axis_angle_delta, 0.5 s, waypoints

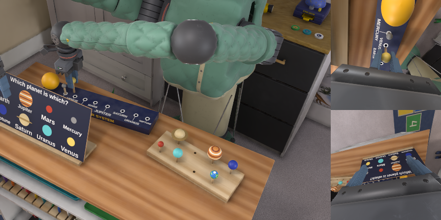R 814 -349 306, 0 0 -100, 0 -100 0, 110. L 509 -338 102, 0 0 -100, -99 -13 0, 23. Camera 1276 412 985, -65 -31 -70, -47 88 5

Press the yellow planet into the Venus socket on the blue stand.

right position: 0.2 -0.2 -0.2; rotation: 0.53 0.84 -0.10 0.1
left position: 0.0 0.0 -3.2; rotation: 0.74 0.66 0.12 0.1; gripper: 0.0
